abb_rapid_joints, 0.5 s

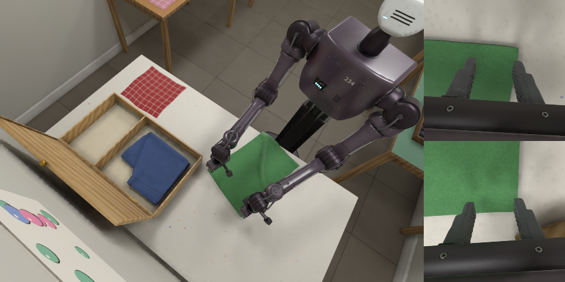R joints 21 -4 -12 65 -3 -86 111, 553 -112 53, 0 0 -100, 100 -8 0, 47. L joints 25 -4 -9 59 0 -84 -85, 576 142 50, 0 -1 -100, 100 -9 0, 44. Torso joints 861. Base. Camera 897 104 1208, -33 -27 -90, -76 64 9
T_ROB_R: MoveAbsJ [20.7,-4.3,-11.5,65.2,-3.4,-85.9,110.5], vmax, fine, tool0;
T_ROB_R: g_MoveTo 46.6;
T_ROB_L: MoveAbsJ [25.2,-4.3,-9.2,59.0,0.1,-84.1,-84.9], vmax, fine, tool0;
T_ROB_L: g_MoveTo 44.4;
Set_torso [861.4];
Set_base [0.0,0.0,0.0];

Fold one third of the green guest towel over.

T_ROB_R: MoveAbsJ [21.3,-4.4,-11.5,64.2,-3.3,-85.6,110.5], vmax, fine, tool0;
T_ROB_L: MoveAbsJ [25.8,-4.4,-9.0,57.9,0.1,-83.9,-85.0], vmax, fine, tool0;
Set_base [-2.2,-2.5,0.0];
